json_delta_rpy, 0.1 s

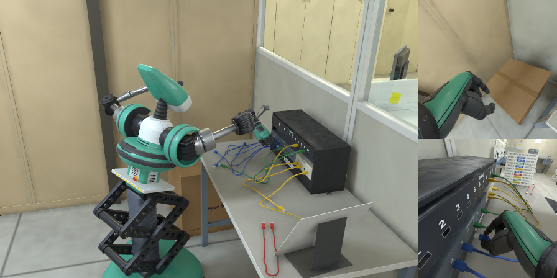R 665 -275 866, 43 -32 -84, -52 -85 5, 3, tips 15 33 124, 16 57 126, 6 46 62, -10 43 56, -22 42 51. L 490 345 962, 14 -17 -98, -76 -65 0, 14, tips 15 -27 124, 15 -68 126, 6 -43 74, -10 -40 66, -21 -39 59. Base. Camera -933 -1445 1776, 63 66 -41, 73 -69 0

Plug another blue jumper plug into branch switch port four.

{"right": {"position": {"x": -3.6, "y": 0.9, "z": -0.1}, "grip": 0.00}, "base": {"forward": 5.2, "left": 0.0, "turn_left": 0.0}}
